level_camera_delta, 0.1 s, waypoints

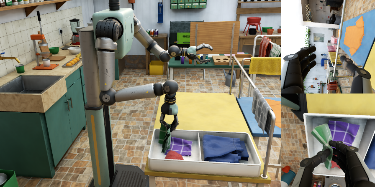R 125 726 1294, -5 100 0, 100 5 -3, 0, tips 0 -3 141, 23 11 147, 0 14 147, -23 12 147. L 438 447 1758, 98 9 -17, -9 100 2, 65, tips 0 42 145, 23 -41 147, 0 -41 147, -23 -41 147. Base. Camera 869, -1 37 93, 100 4 0

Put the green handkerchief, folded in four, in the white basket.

R524507496500503504500t500506496i500500500m500493498r500500500 L500500500500500500501t500500500i500500500m500500500r500499500 B500501500
